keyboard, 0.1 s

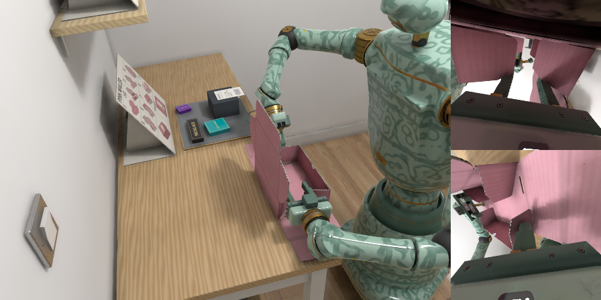R 129 775 1006, 17 70 -69, -17 71 68, 0. L 136 744 782, -22 2 97, -97 -8 -22, 48. Base. Camera 819, -5 60 80, 100 9 0

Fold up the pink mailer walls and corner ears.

R> d6 s11
